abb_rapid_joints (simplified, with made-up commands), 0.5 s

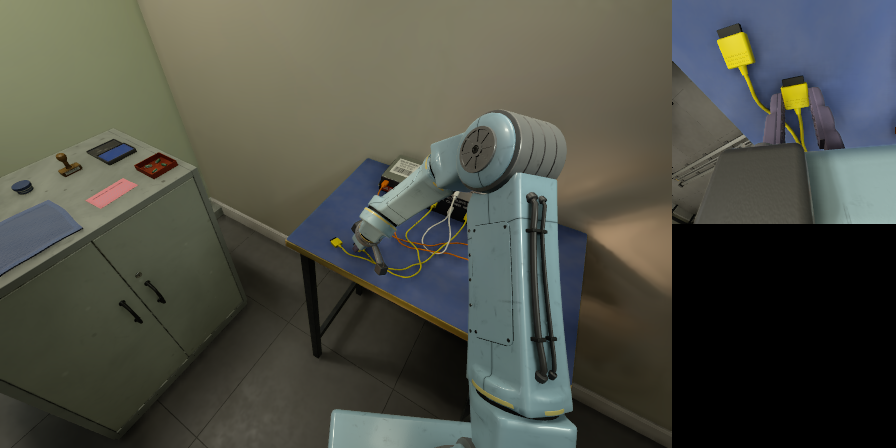R joints 2 47 25 110 -57 11 23, 584 181 15, 29 25 -92, 65 -76 0, 24. Torso joints 539. Base. Camera 21 192 678, 70 6 -71, 9 -100 0
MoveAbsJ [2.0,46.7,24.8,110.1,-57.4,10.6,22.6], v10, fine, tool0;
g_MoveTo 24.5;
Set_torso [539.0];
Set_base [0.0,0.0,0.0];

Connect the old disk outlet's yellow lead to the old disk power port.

MoveAbsJ [4.0,45.5,27.6,109.7,-56.5,13.6,20.7], v30, fine, tool0;
g_MoveTo 0.0;
